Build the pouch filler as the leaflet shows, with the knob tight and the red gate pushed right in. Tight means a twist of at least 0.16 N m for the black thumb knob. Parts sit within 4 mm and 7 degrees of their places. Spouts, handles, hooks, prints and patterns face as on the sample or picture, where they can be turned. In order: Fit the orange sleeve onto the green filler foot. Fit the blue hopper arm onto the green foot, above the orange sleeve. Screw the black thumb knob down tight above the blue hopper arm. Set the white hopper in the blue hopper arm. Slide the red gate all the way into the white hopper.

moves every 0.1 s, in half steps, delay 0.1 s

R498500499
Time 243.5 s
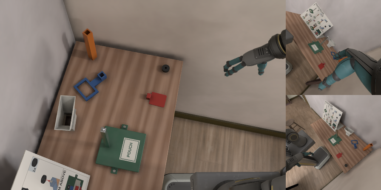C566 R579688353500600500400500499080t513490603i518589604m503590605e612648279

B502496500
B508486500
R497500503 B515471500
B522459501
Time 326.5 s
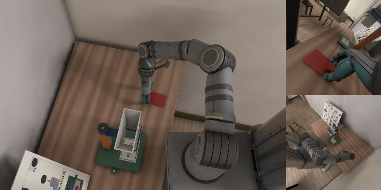C566 R515787376513599497475500403038t513512605i518564606m504562606e562695365

Rt500504500i500494500m500494500
Rt500505500i500494500m500494500
Rt500505500i500494500m500494500
Rt500505500i500494500m500494500
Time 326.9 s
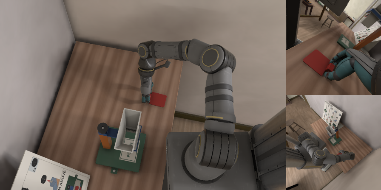C566 R515787376513599497475500403026t513517605i518557606m504554606e562695365

Rt500505500i500494500m500494500
Rt500501500i500494500m500499500
Rt500502500i500497500m500497499
Rt500507498i499497498m500496498
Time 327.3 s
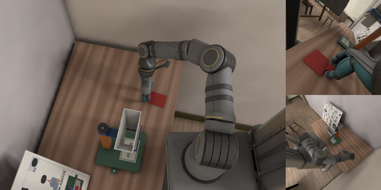C566 R515786376513599497475500403020t513518605i518551606m503551606e562695365

Rt501512497i499495498m500495498
Rm500496498
R498492499
R498480499t500510498
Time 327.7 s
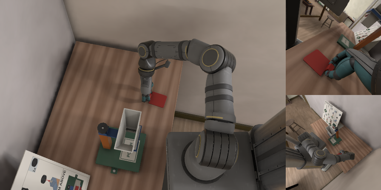C566 R515787377513599497475500403018t513520605i518551606m503550606e562695365

R498464499500508500500i500494498
R500450500500518500500
R500438500500532500500e526452485
R500428500498542499500
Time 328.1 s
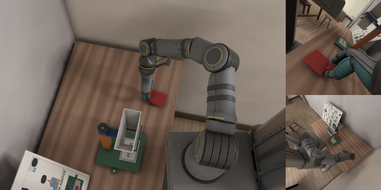C566 R515781377513599496469501405018t513520605i518551606m503551606e564692365

R496422498498546499500
R496418498498548499500
R496418498500550500500
R496418498500550500500
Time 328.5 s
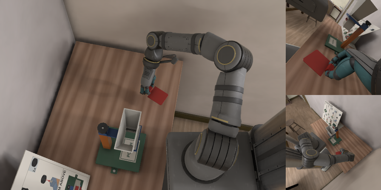C566 R515768376512599493446500416018t513520605i518551605m503550606e570682361

R495418498500550500500
R493418497498550499500e528436453
R493418497498550499500e523436449
R491418496500550500500e518436445
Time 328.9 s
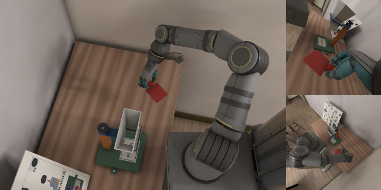C566 R514755376509599490424501435018t513520605i518551605m503550606e576672354

R491420496500548500500e516438439
R490418493499548502500
R488418492499548502500
R486418492499550502500
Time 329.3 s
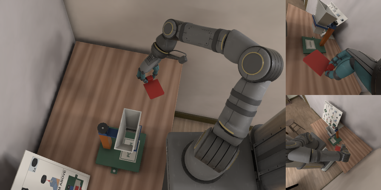C566 R513741375506599488409500458018t513520605i518551605m503550606e579661344

R486420492500550500500
R484420491498550499500
R481420489498550499500e471444413
R479422488499550502500e461446406
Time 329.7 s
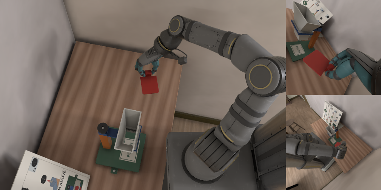C566 R510728374502599487401500485018t513520605i518551605m503550606e578652332

R475422487500548500500e452450402
R472426485500548500500e459464405
R468430483498548499500e484478423
R467432481497550501500e513492438
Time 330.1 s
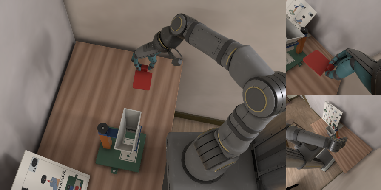C566 R507716372499599487400500509018t513520605i518551605m503550606e572643316

R461432478499550502500
R457434474500550500500
R451440472502548501500
R448452470500544500500t499510498
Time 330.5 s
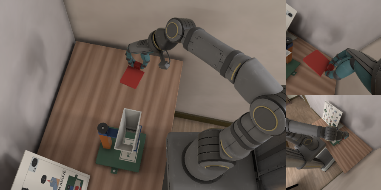C566 R500704368495599487408500540018t513520605i518551605m503550606e574642306

R452466474499538502500
R461478480499528502500
R473488486499518502500
hold
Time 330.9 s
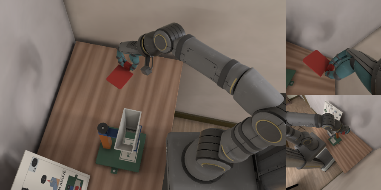C566 R493699364492599489419500558018t512520605i518551605m503551606e574642301

hold
hold
hold
B499501500
B495505500
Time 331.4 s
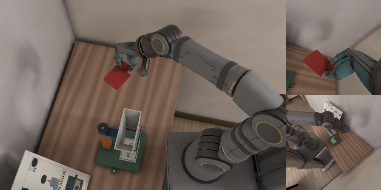C566 R492698364491599489420500560018t512520605i518551605m503551606e574642301

B486513500
B475523500
B466532501
B459538501
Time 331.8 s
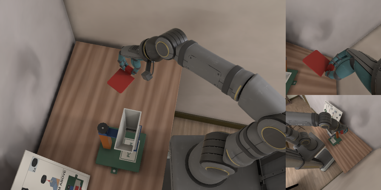C566 R496699360491599489420500560018t512520605i518551605m503551606e579642296

B454542501
B451545500
R500500500 B452544500
B456541501
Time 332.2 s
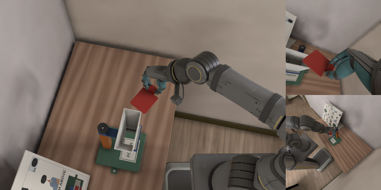C566 R515698342491599489420500560018t512520605i518551605m503551606e597642280

B461536501
B469529500
B478520500
B489510500
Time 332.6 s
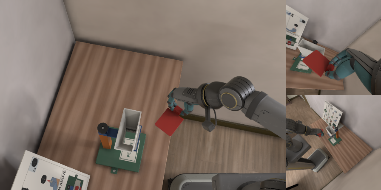C566 R530698328491599489420499560018t512520605i518551605m503551606e613642265

Rt501510498
hold
hold
hold
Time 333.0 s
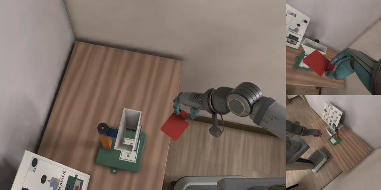C566 R534699325491599489420500560018t512520605i518551605m503551606e616642262

hold
hold
hold
R497506501e500506500
R497522501e500522500
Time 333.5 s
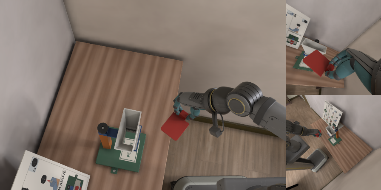C566 R534699325491599489420500560018t512520605i518551605m503551606e616642262

R498540499e500540500
R498556499e500552500
R500560500e500556500
R499556502e500556500
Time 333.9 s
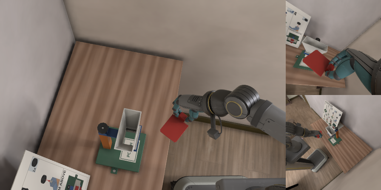C566 R534704325491599489420500560018t512520605i518551605m503551606e616647262

R499540502e500546500
hold
hold
hold
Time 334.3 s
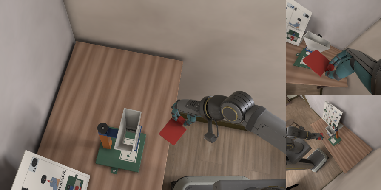C566 R535711325491599489420500560018t512520605i518551605m503551606e616655262

hold
R502500495500504500500
R505500489500510500500
R508508477500520500500
R508522468500530500500
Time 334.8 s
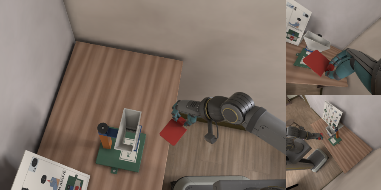C566 R535711325491599489420500560018t512520605i518551605m503551606e617655261

R501540468498538499500
R494554473498544499500
R484564482498546499500
R477568488497548501500
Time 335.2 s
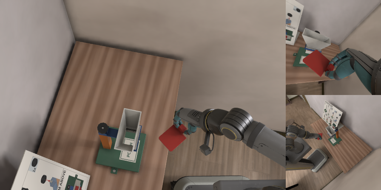C566 R536716320489599491434500575018t512520605i518551605m503551606e618656256

R475568493497548501500
R473568497497550501500
R470568498499550502500
R470566499499548502500
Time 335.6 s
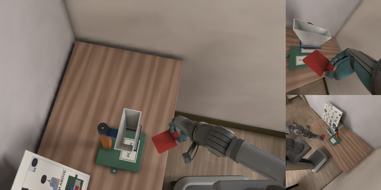C566 R532727318487599493456501590018t512520605i518551605m503551606e610654254

R471562502499544502500
R472554503499540502500
R479540504499532502500
R484528502499524502500
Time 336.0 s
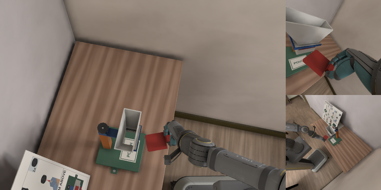C566 R528738318485599496481501598018t512520605i518551605m503551606e600653258

R490516502
R494510499499508502500t502510498m500496499
R497504501
hold
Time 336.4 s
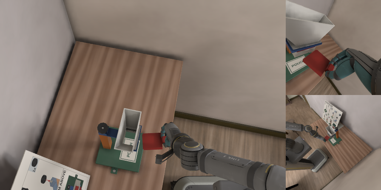C566 R526742319484599497491501600018t513520605i518551605m503551606e596653262

hold
R493500501503498499500
R488498503
R482498505504496500500
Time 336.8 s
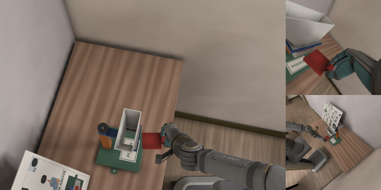C566 R525742319484599498492501600018t513520605i518551605m503550606e596653262

R482498505504496500500
R483500503
R486500502
R488500503
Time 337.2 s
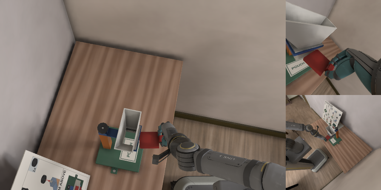C566 R523742319484599500490499599018t513520605i518551605m503550606e594653264

R490498502
Rt500510498
R496500500
hold
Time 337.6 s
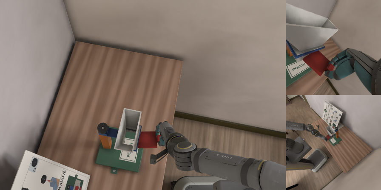C566 R521742320484599500490499599018t513520605i518551605m503550606e593654265

hold
hold
R495500498500506500500
R492500494500514500500
R485500489500522500500
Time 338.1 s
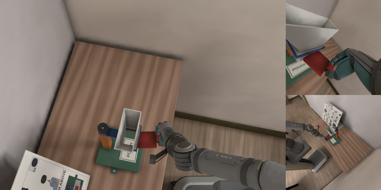C566 R521742320484599500490499599018t513520605i518551605m503550606e593654265

R483500488500528500500
R480500487500528500500
R476498489500528500500
R472500494
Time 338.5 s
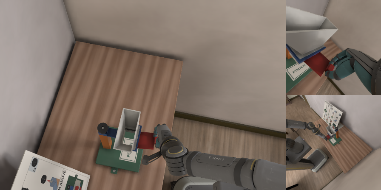C566 R519742318484599502502499600018t513520605i518551605m503550606e590654268

R465500500500512500500
R463500503
R464500506
R472500505
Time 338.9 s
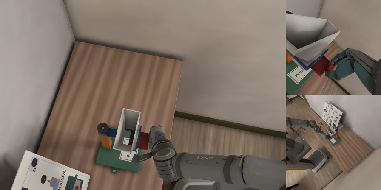C566 R514742317485599503513499599018t513520605i518551605m503550606e585656273

R478500505
hold
hold
hold
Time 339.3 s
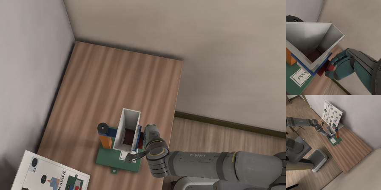C566 R510742318485599503513499599018t513520605i518551605m503550606e583657275

hold
Rt500508499i500496499m501497499
Rt500503500i500499500m500499500
Rt500499500i500501500m500501500
Rt500499500i500501500m500501500
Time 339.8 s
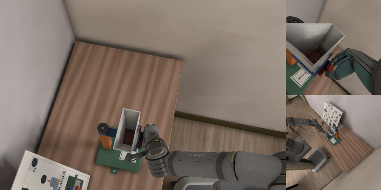C566 R510742318485599503513499599019t513519605i518551606m503551606e583657275

Rt500498500i500502500m500502500
Rt500498500i500503500m500503500
Rt500495499i500507499m500507499
Rt500491500i500512500m500514499
Rt500491500i500513500m500514499
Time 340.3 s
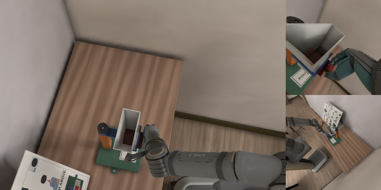C566 R510742318485599503513499599026t512516605i518555605m503555606e583657275

Rt500495500
Rt500499500
Rt500501500
hold
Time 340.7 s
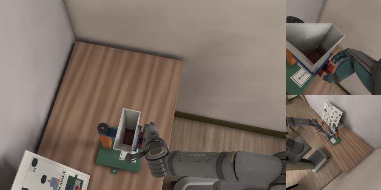C566 R510742318485599503513499599046t512509605i518568605m503569605e583657275

R505500498
R515498496
R534492493
R545484492
R550468492
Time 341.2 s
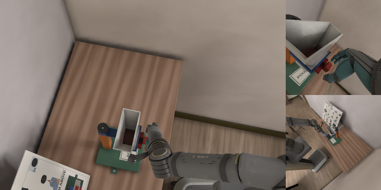C566 R513741317484599503513498599046t512510605i518568605m503569605e584656274

R543454493
R531454494
R521464496
hold
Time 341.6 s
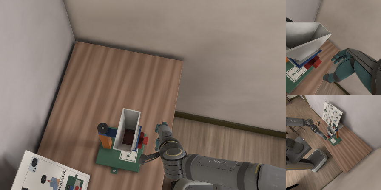C566 R520735316484599504513498599046t512510605i518568605m503569605e592654266

hold
hold
hold
hold
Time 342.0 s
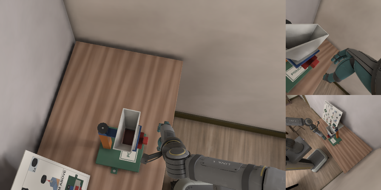C566 R521733316484599503513499599046t512510605i518568605m503569605e594653264

hold
hold
hold
hold
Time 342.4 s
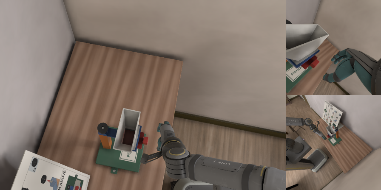C566 R521733316485599503513499599046t512510605i518568605m503569605e594653264

hold
hold
hold
hold
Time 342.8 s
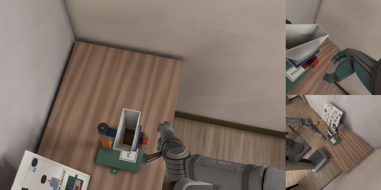C566 R521733316485599503513499599046t512510605i518568605m503569605e594653264

done
